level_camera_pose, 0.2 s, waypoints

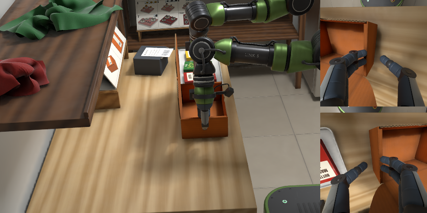R 72 830 1526, -2 95 -30, -2 -30 -95, 29, tips 0 -23 145, 12 23 146, -12 23 146. L 67 829 1262, 0 95 30, -3 30 -95, 30, tips 0 23 146, 12 -23 145, -12 -24 146. Base. Camera 912, -4 52 85, 100 8 0
R518708632498595470498470405029t500500500i500500500m500500500 L517707565500595530497530405030t500500500i500500500m500500500 B500500500

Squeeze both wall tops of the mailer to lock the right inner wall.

R518711632499596473498473404027i500499502m500499501 L517710565501596527497527404027i500503502m500505501
